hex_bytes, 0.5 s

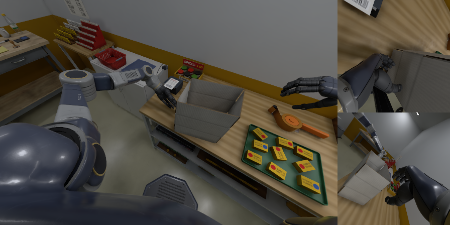R 452 310 279, -39 84 38, -75 -53 40, 62, tips 15 8 124, 21 86 126, 4 85 125, -12 86 122, -28 88 110. L 39 513 436, 64 28 -72, -19 -84 -50, 62, tips 15 -8 125, 21 -85 125, 4 -85 125, -13 -86 122, -27 -88 110. Base. Head 17 54. Camera 655, 0 81 58, 100 0 0

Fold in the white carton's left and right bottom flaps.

87578985A7778107D2598800800800800800800800800800800800800800800800800800800800800800592800800800800800800800800800800800800800800800800800800800800
